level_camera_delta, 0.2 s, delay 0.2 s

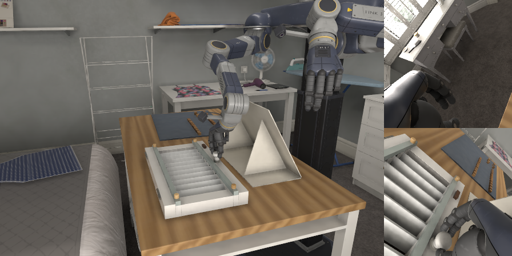R 83 410 955, 0 100 1, -31 -1 95, 24, tips 14 25 125, 24 65 126, 6 64 126, -10 40 66, -21 39 59. L 288 164 671, 0 100 0, 29 0 96, 21, tips 14 -29 124, 24 -65 126, 6 -65 125, -10 -40 66, -21 -39 60. Base. Camera 490, -1 31 95, 100 2 0

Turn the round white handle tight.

R500501499501583501483t503520495i499493498m500494497r500500495l501501496 L500500499500500500501t500500500i500500500m500500500r500500499l500500500 B500500500
